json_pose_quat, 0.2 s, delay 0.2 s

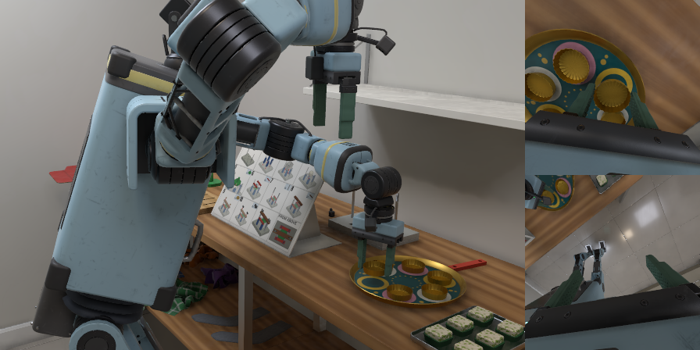R 290 -320 442, 0 0 -100, 0 -100 0, 110. L 521 -59 48, -1 0 -100, -62 78 0, 58. Base. Camera -66 -1211 603, 25 93 -25, 97 -25 2
{"right": {"position": [0.290, -0.320, 0.442], "rotation": [0.000, -1.000, 0.000, -0.002], "gripper": 0.110}, "left": {"position": [0.521, -0.059, 0.048], "rotation": [0.004, 0.329, -0.944, -0.001], "gripper": 0.058}, "base": [0.000, 0.000, 0.000]}

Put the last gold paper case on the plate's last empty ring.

{"right": {"position": [0.290, -0.320, 0.441]}, "left": {"position": [0.521, -0.056, 0.042], "rotation": [0.004, 0.329, -0.944, 0.001], "gripper": 0.057}}
